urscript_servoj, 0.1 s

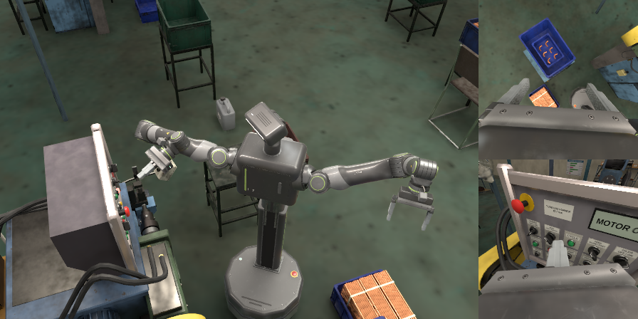R joints 53 102 135 64 -101 -120, 417 -442 1601, 82 -49 -29, -47 -87 16, 0. L joints 40 119 77 -63 109 -4, 342 567 1622, 43 -3 -90, -5 -100 1, 110. Torso joints 935. Camera 1383 275 2949, -64 -20 -74, -30 95 0
servoj([0.9295, 1.7725, 2.3535, 1.1137, -1.7690, -2.1021]) # right
rq_move(255) # right
servoj([0.6916, 2.0843, 1.3470, -1.1057, 1.8968, -0.0752]) # left
rq_move(0) # left
set_torso([0.935])

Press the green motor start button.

servoj([0.9283, 1.5245, 2.3918, 0.9995, -1.8318, -2.2254]) # right
rq_move(254) # right
servoj([0.6849, 2.0882, 1.3459, -1.1013, 1.8920, -0.0772]) # left
